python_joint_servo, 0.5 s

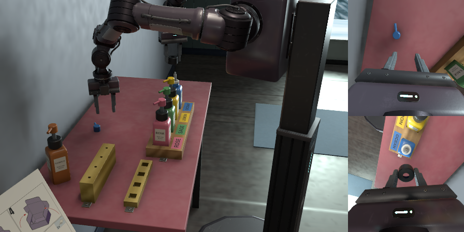R joints 117 33 -119 108 -70 17 -155, 462 -142 233, 0 0 -100, 68 73 0, 43. L joints 99 23 -126 73 -61 17 94, 571 186 108, -1 0 -100, -73 -68 1, 49. Torso joints 770. Base. Camera -302 1251 762, 43 -79 -45, -88 -48 1
right.servo_j([2.047, 0.581, -2.080, 1.884, -1.229, 0.299, -2.713])
right.gripper.move(0.043)
left.servo_j([1.722, 0.407, -2.205, 1.276, -1.056, 0.298, 1.649])
left.gripper.move(0.049)
torso.move(0.770)
base.move(0.000, 0.000, 0.000)

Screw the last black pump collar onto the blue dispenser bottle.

right.servo_j([2.031, 0.533, -2.064, 1.904, -1.209, 0.288, -2.747])
right.gripper.move(0.033)
left.servo_j([1.547, 0.229, -2.191, 0.848, -1.055, 0.379, 1.570])
